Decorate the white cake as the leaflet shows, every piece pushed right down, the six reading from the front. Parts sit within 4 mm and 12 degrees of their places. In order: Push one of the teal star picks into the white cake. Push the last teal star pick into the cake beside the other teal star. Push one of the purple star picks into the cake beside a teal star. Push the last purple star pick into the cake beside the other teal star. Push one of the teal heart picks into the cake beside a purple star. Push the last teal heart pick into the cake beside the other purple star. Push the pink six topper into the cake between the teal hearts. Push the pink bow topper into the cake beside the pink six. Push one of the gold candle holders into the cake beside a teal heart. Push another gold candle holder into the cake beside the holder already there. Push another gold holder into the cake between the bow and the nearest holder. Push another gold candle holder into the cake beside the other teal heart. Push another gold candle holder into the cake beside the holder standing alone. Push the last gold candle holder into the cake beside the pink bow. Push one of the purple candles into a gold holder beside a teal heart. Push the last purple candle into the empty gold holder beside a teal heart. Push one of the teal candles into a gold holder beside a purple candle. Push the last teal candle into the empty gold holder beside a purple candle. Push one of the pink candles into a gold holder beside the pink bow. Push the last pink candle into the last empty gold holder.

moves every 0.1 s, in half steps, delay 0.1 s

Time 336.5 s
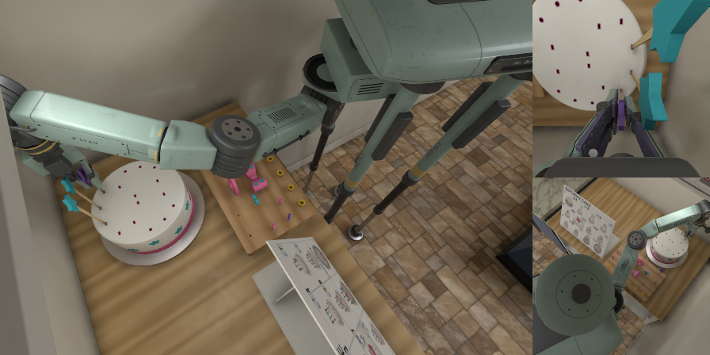C562 R399639323500600500415500448014e484607324

hold
hold
R499498502
R493490512
R486484526
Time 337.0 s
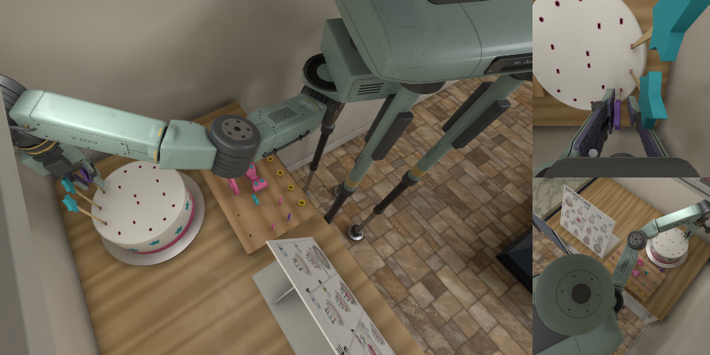C562 R399639323500600500415500448020e484607324

R480486549
R482494567
R506498569501500502500
R536500559
R564498531502500501500
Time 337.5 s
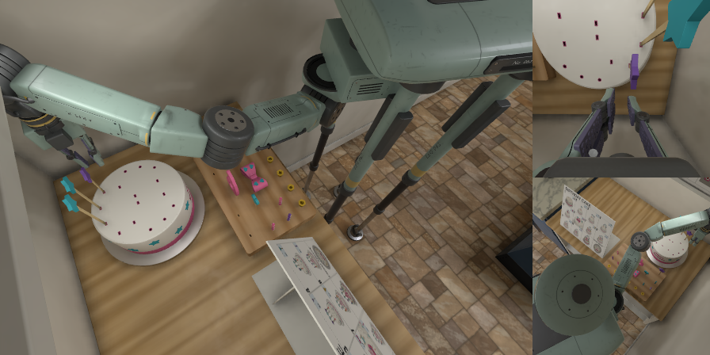C562 R397637338500600500415500448020e481606328

R579500500504500501503
R586500465507500502503
R587502436507500502500
R582500419509500502500
R576500412509500502500
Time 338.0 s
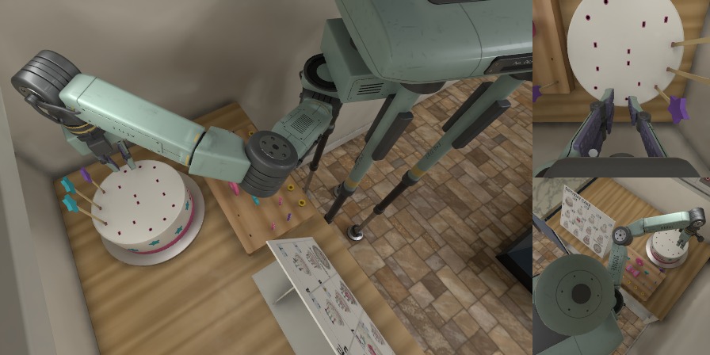C562 R416637334497600502415499448023e500605313

R570502412507500502500
R567502416507500502503
R560500435
R553500457504500501500
R547500496504500501500
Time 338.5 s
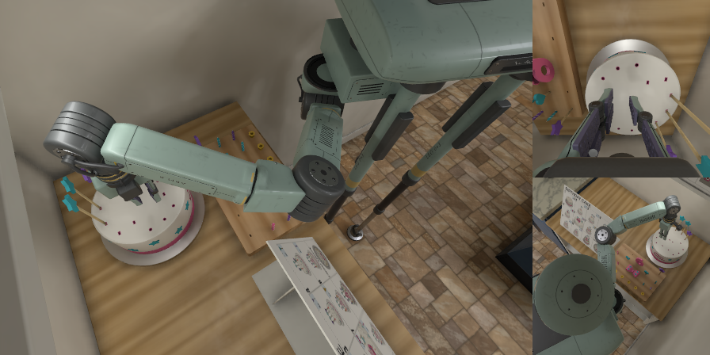C562 R435637311494599509415500448026e521610303

R545502532504500501500
R539500570505502503500
R533500595507500502503
R528500608507500502503
R527502611507500502503
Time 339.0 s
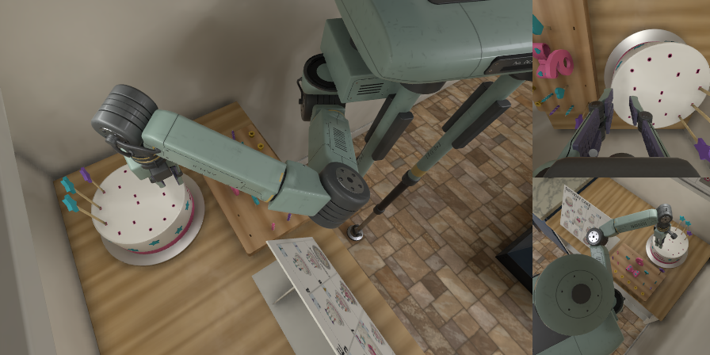C562 R446637326491599513415500448027e532612301

R527500611507500502500
R525500603
R522500593504500501500
R519502580504502501500
R513504559
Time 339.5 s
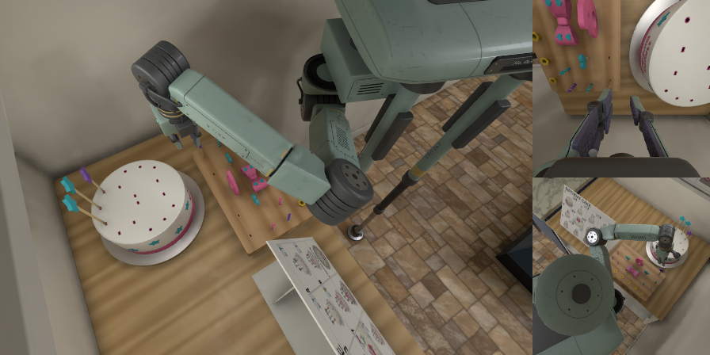C562 R452637352489598516415499448029e533610301

R509506541
R505508526
R504508514
R502508508
hold
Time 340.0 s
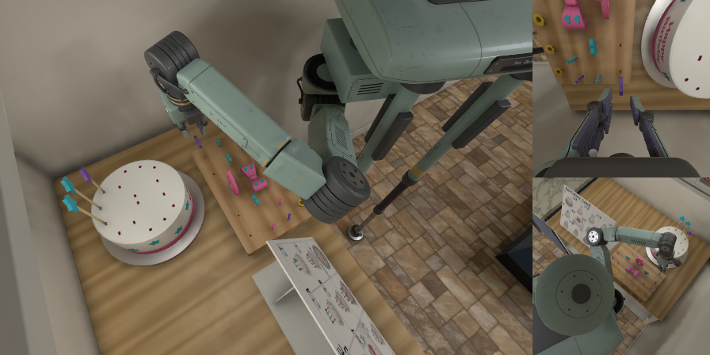C562 R454639360489598517414500448029e531609302

R501502502
R501502502
hold
hold
R500502500
R500516500e506502498
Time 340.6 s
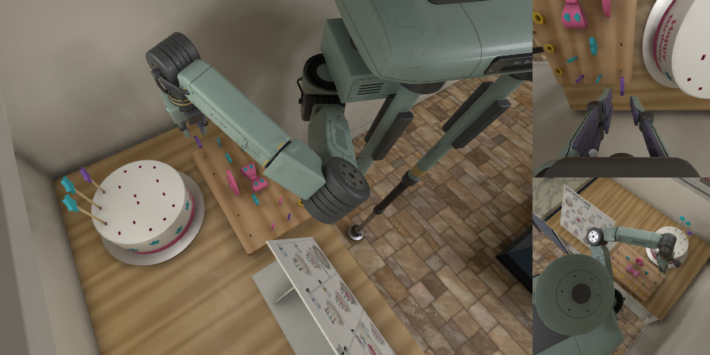C562 R454640361489598518414500448029e531609302

R500532500
R502552499
R499562498
R499560498
R500546500
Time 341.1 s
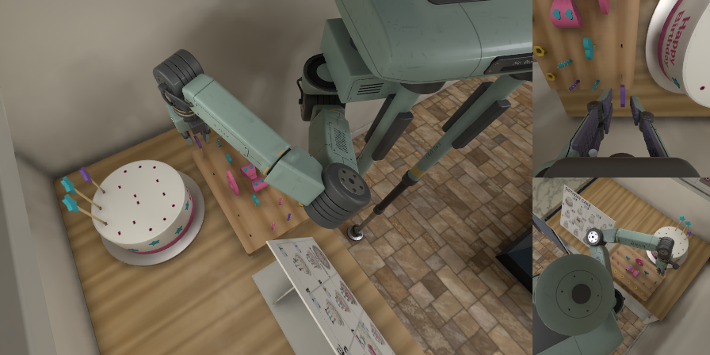C562 R454650361490598518414500449029e532613300

R500530500
R502520499
R500510500
R500506500
hold
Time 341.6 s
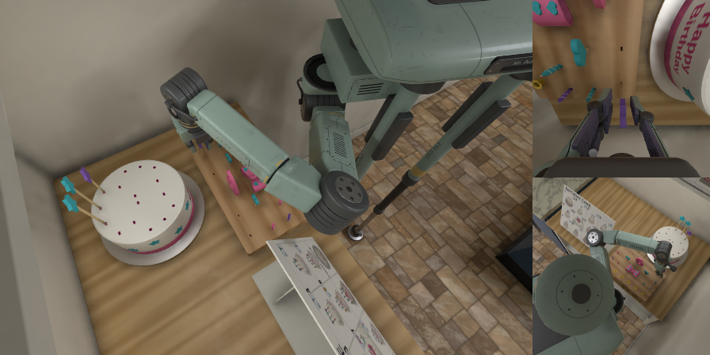C562 R455657361490598518414500448029e533617299

hold
R500500500500500500471
hold
hold
hold
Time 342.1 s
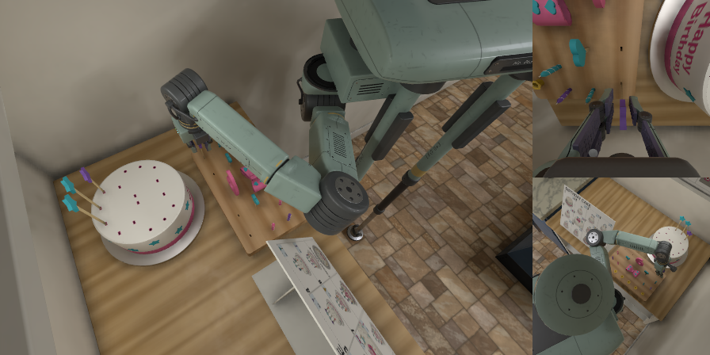C562 R455658361489598518414500448025e533617299

hold
hold
hold
hold
hold
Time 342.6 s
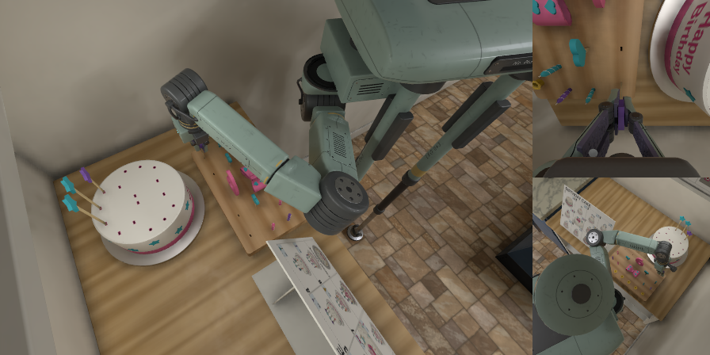C562 R454658361489598518414500448005e533617299

hold
R500486500
R500472500
R500456500
R500446500
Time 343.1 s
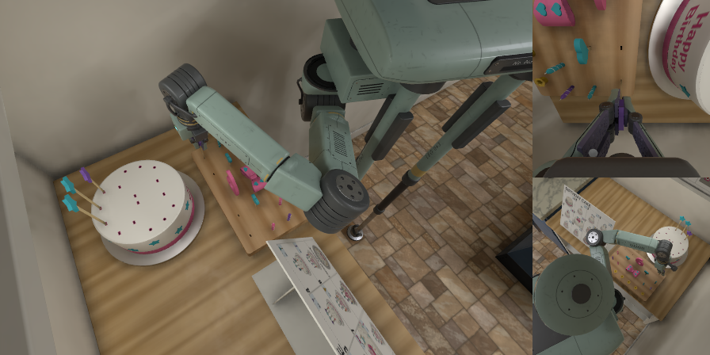C562 R454654361489598518414500448004e533616299

R498436494
R498432484
R498440459
R495450433
R494458413
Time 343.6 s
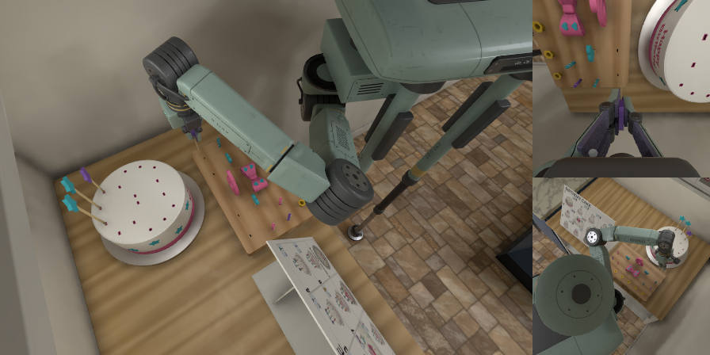C562 R454638355489598518414500449003e533610301

R493458401
R490462397
R484468392498498501500
R469482396
R452494401
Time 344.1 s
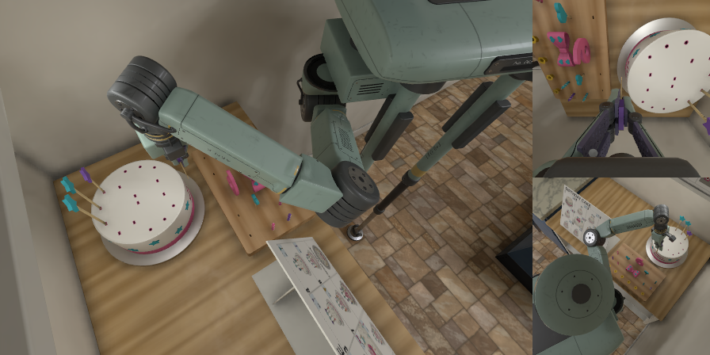C562 R451628329489598519415500448003e536611301

R434500412
R421502419
R413502430
R412502438496498501500
R419504451
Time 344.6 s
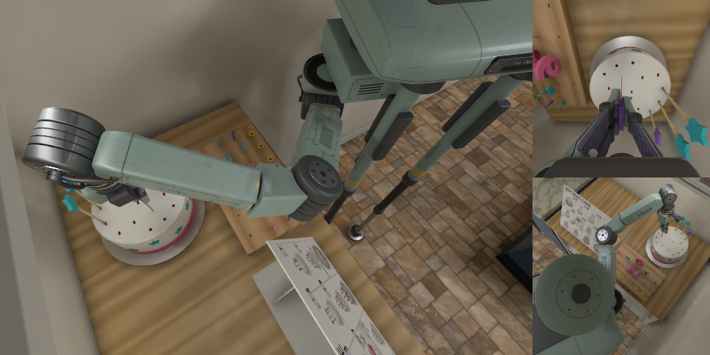C562 R432627307490598519415501448003e520610303

R432504460
R444504469
R459504478
R471504485
R481502490
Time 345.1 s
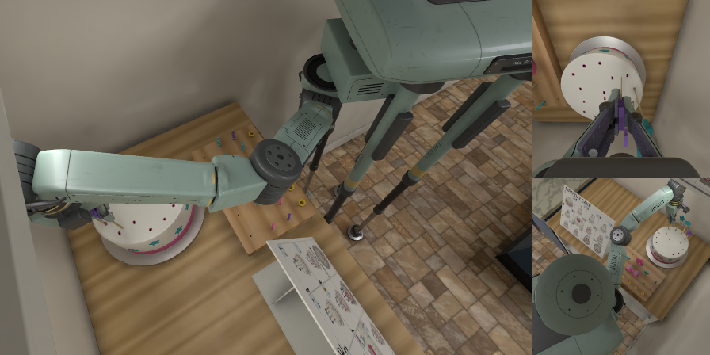C562 R417628299489598518415500448003e502609311

R488502495
R493500498
R495500497
hold
hold
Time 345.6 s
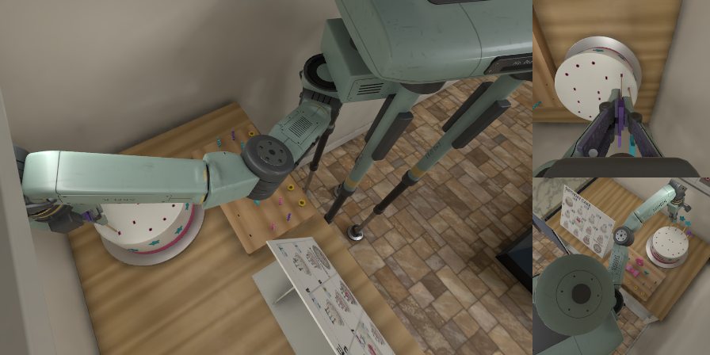C562 R415629297489598518415500447003e499608313

hold
R500502500
R499508502
R499512502
R498512501
R500510500
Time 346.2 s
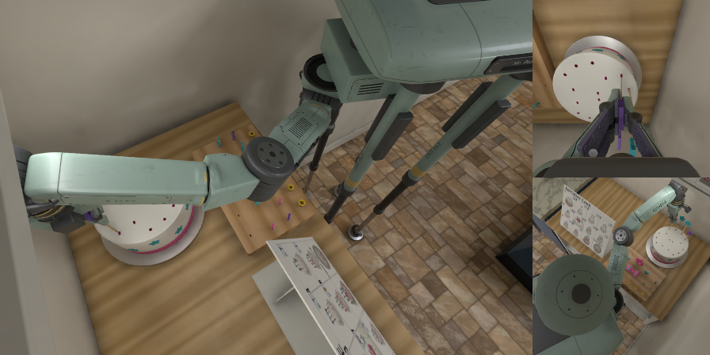C562 R415630298489598517415500448003e499609312

R500510500
R500510500
R500510500
R500512500
R500512500
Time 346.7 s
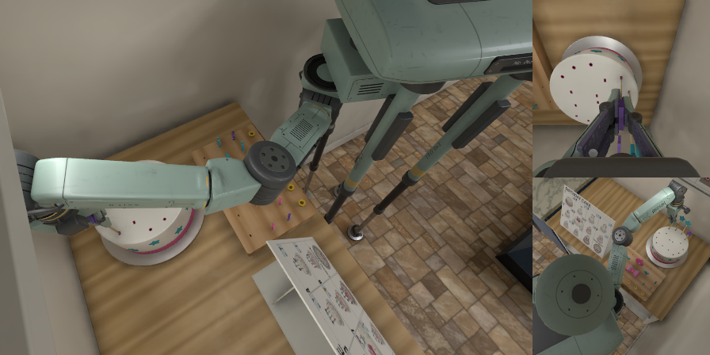C562 R415633297489598517415500447003e500610311

R500512500
R500512500
R498512501
R498510501
R500510500502500501500
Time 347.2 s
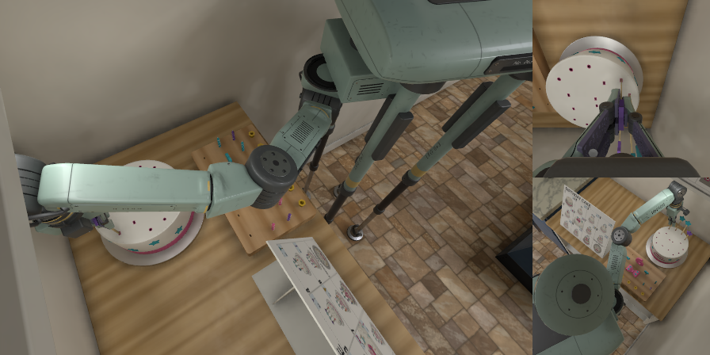C562 R415636297489598517415500447003e501612310

R501510502
R501512502
R499512502
R498510501
hold
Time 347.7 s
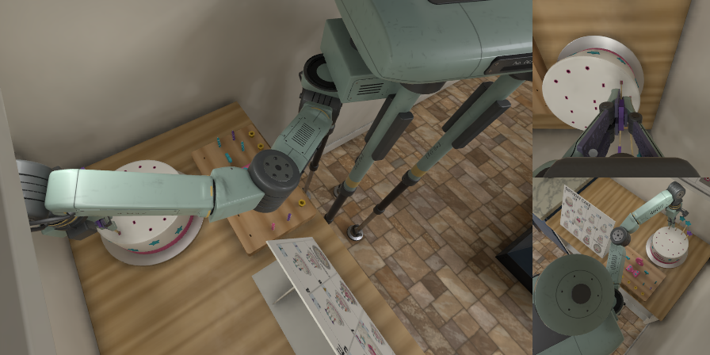C562 R415639297489598518415500447003e502614309

hold
hold
R501500502500500500514
hold
hold
hold
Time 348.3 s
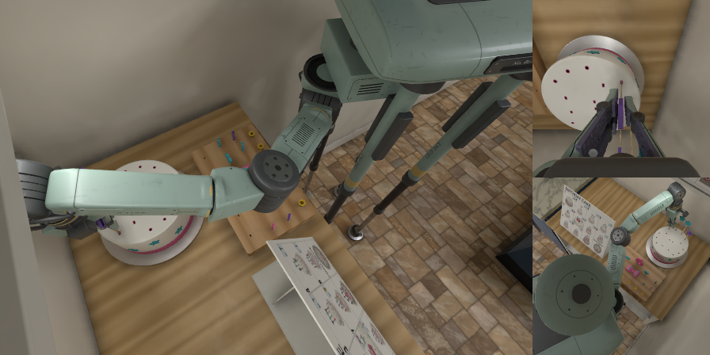C562 R415639298489598518415500447014e502614309

hold
hold
R501494496
R506482490
R515468478
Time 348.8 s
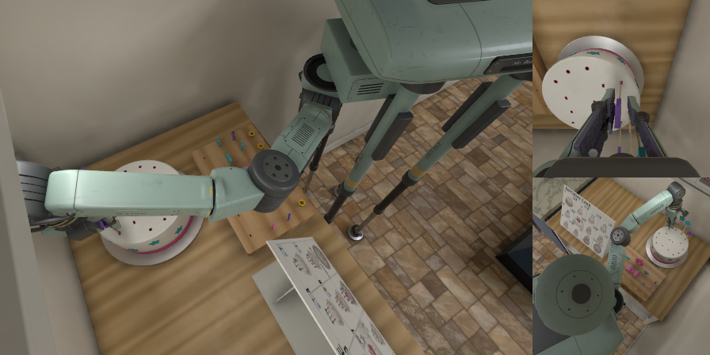C562 R415638297489598518415500447020e502614309

R529460459
R545466443
R565478431
R581492431
R591498437
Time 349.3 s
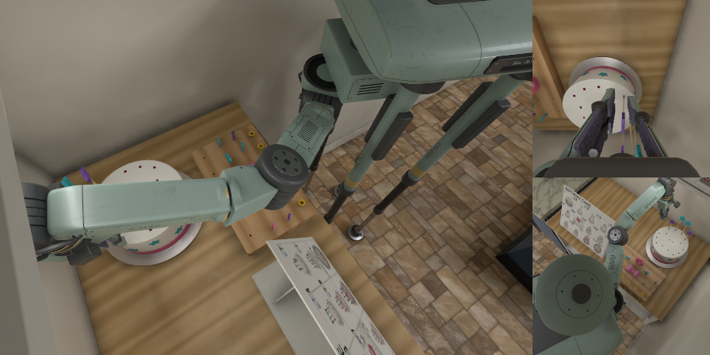C562 R426631284489598518415500447020e505610309

R597500444
R598500450
R597502458e582494483
R591502476e584490489
R588502504499500498503e593492492
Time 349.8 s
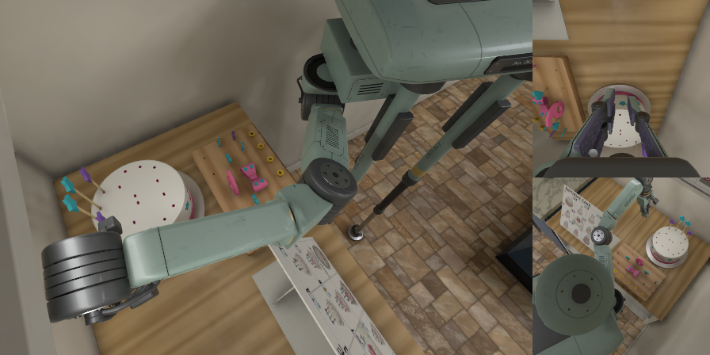C562 R451631271488598518415499447020e526610302

R584502538e604500496
R577500565e609494507
R569500581502502499500e602482517
R563500593e595480523
R558500596
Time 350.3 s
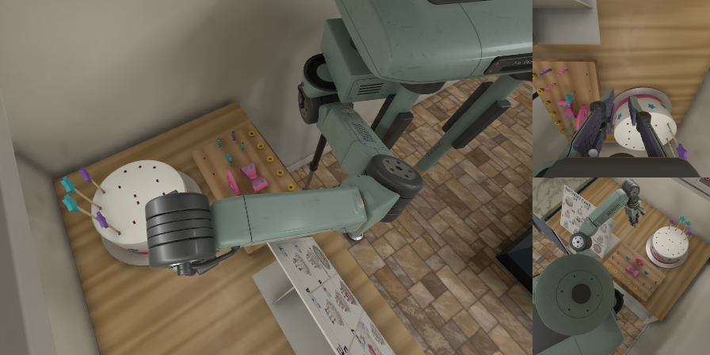C562 R472631285489598517415499448023e554608303

R557510591
R554526587
R550542580
R546552575
R542554566
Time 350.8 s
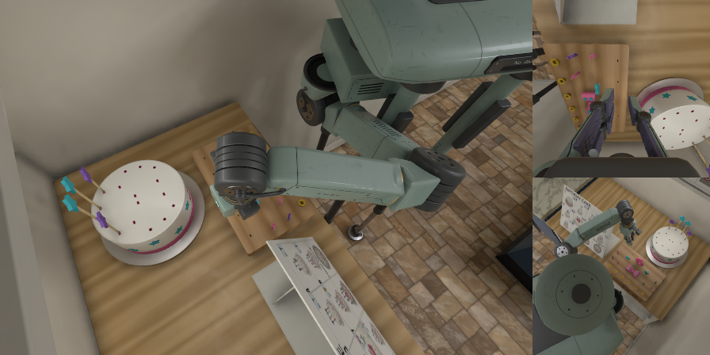C562 R487638307489598517415499448023e575610308

R536550559e548524517
R527542547e535518514
R516534531e523516509
R511526520
R507518511
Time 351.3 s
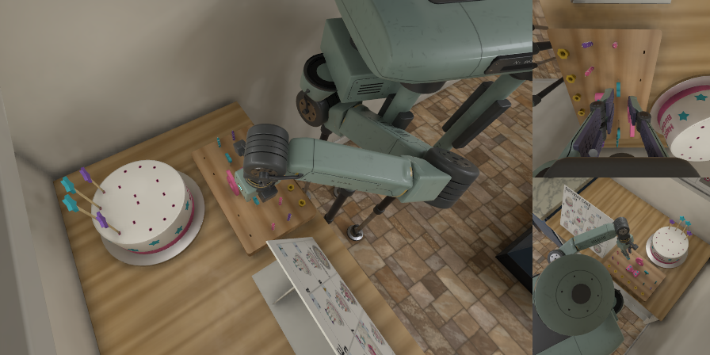C562 R494649319489598517415499448023e587616312

R503510505
R501508504
hold
R500504500
hold
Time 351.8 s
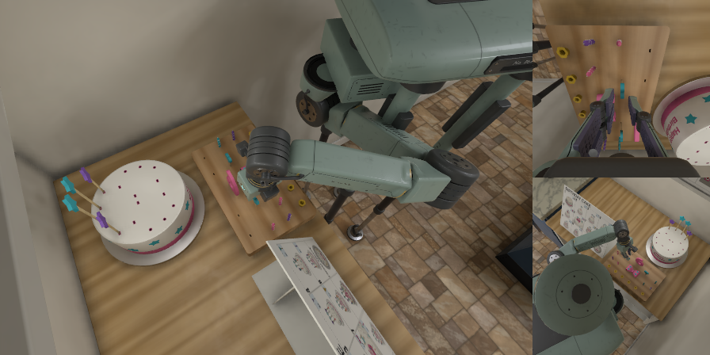C562 R495652321489598518415500448023e588618312

hold
hold
R500512500
R500526500
R500534500
R501532502
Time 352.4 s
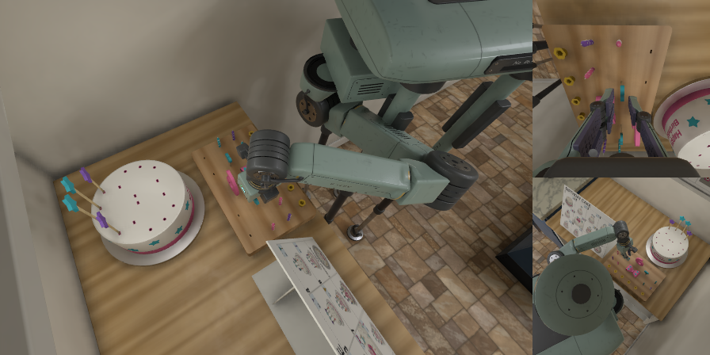C562 R495655321489598518415500448023e588620312

R500526500
R500516500
R500510500
R500506500
hold
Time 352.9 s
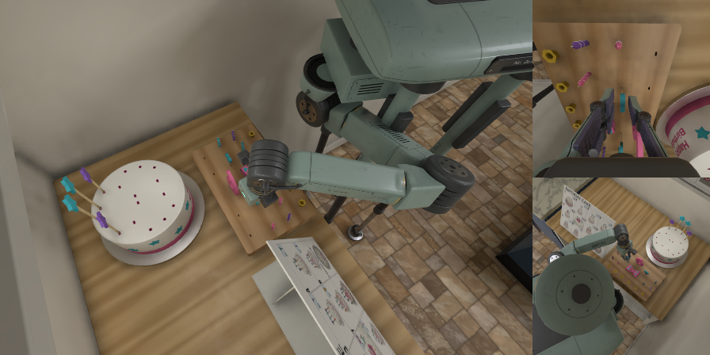C562 R495660321489598518415500448023e589623312

hold
R500500500500500500477
hold
hold
hold
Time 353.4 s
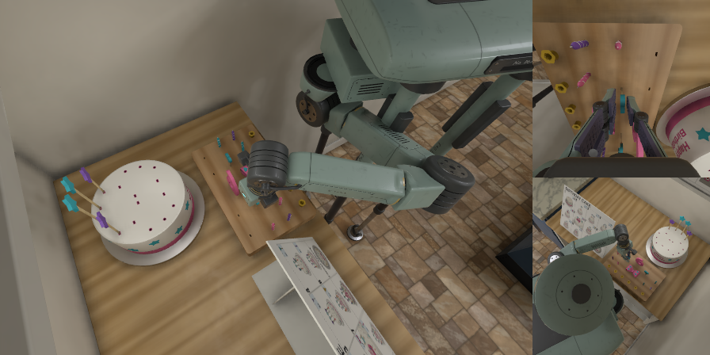C562 R495661321489598518415500448017e589623312

hold
hold
hold
hold
hold
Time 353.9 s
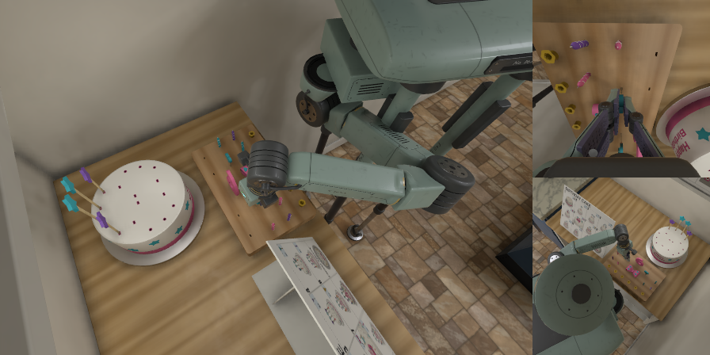C562 R495661321489598518415500448005e589623312

hold
R500486500
R500470500
R500454500
R498444501
R492432500e482458503
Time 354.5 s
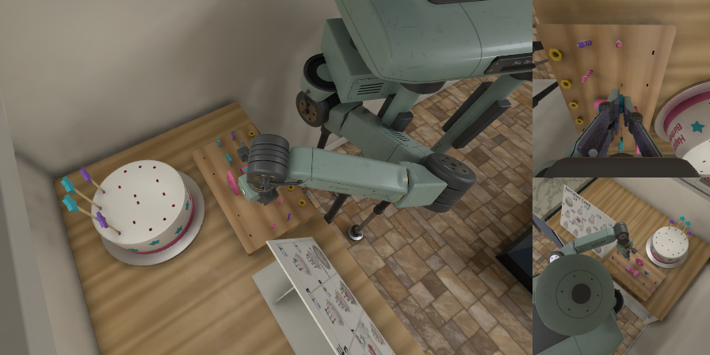C562 R495655321489598518415500448004e589620312

R482422501e473450501
R457426503e448446491
R429432504e423444483
R404450504e399464468
R392466505e385488462
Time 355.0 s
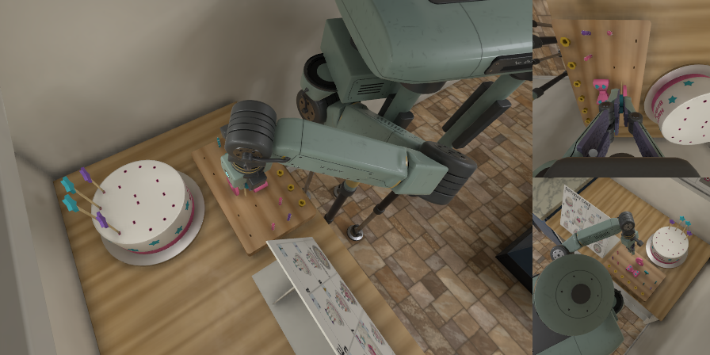C562 R486636321489598518415500448004e578607310

R388480506
R388488506e382496477
R386492507e381506481
R382496506
R382500506
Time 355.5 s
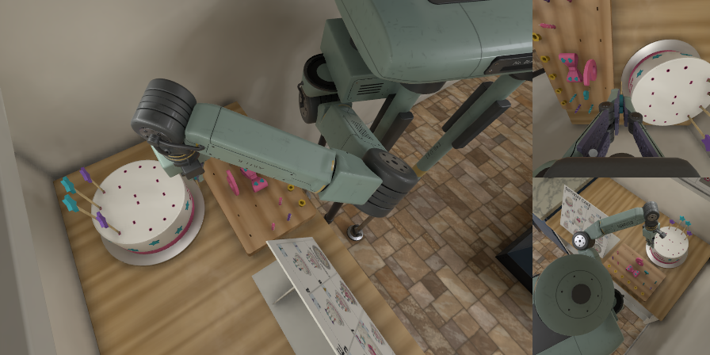C562 R457630323490598518414501448004e546605303

R386500505
R384502505
R386504505
R400504505499498502500
R414504504
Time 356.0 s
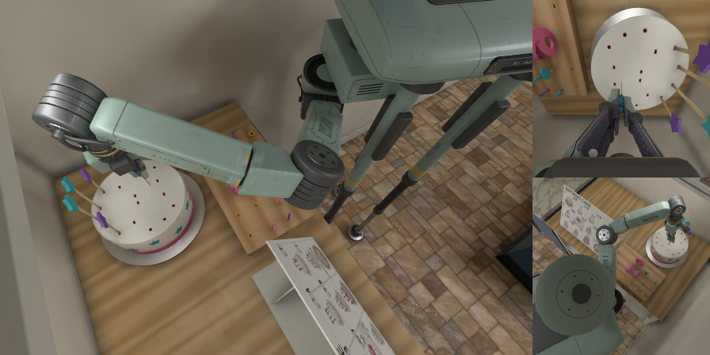C562 R427630325490598519415501448004e517603307

R432506501
R451508500
R467506500
R480504501
R487504499
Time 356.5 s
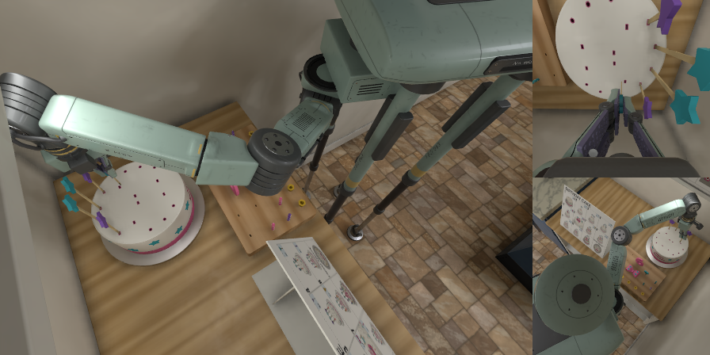C562 R411631326490598518415501448004e501604314

R492502500
R496502499
hold
hold
R498500501
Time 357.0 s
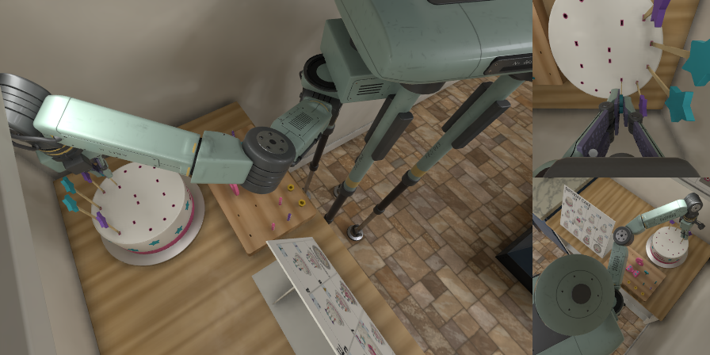C562 R409631326489598518415500447004e500604314

hold
R500500500
hold
R500504500
R501510502
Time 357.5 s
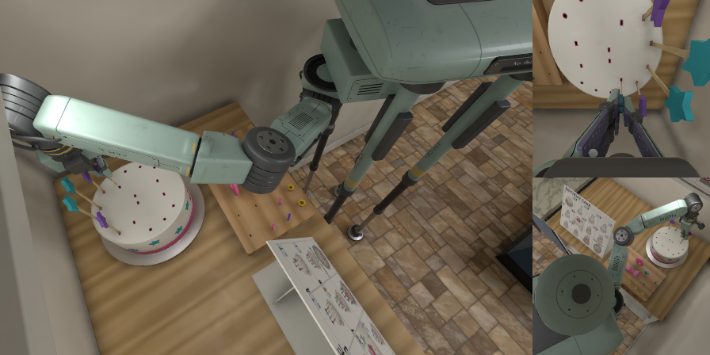C562 R409631326489598518415500447004e499604314

R500512500
R500510500
R500510500
R500510500
R500510500
